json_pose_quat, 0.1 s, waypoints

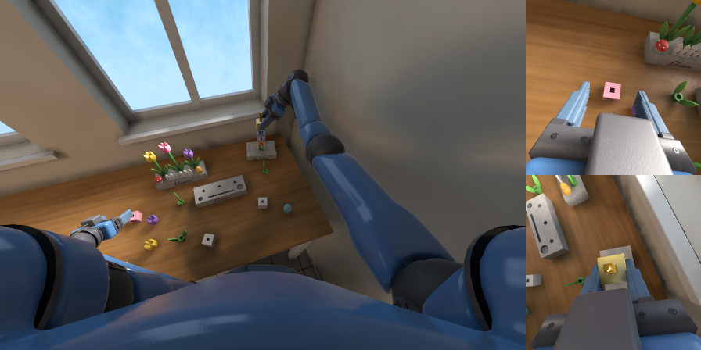R 726 5 974, -5 59 -81, 100 9 0, 37. L 320 520 893, 71 21 -67, 28 -96 0, 72. Base. Head 0 56. Camera 101 0 1492, 56 0 -83, 0 -100 0
{"right": {"position": [0.726, 0.005, 0.974], "rotation": [0.230, -0.643, -0.701, -0.208], "gripper": 0.037}, "left": {"position": [0.320, 0.520, 0.893], "rotation": [0.057, -0.906, -0.132, -0.399], "gripper": 0.072}, "base": [0.000, 0.000, 0.000], "head": [0.001, 0.981]}

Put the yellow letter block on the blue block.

{"right": {"position": [0.726, 0.005, 0.970], "rotation": [0.229, -0.643, -0.701, -0.208], "gripper": 0.024}, "left": {"position": [0.321, 0.520, 0.893]}, "head": [-0.002, 0.981]}
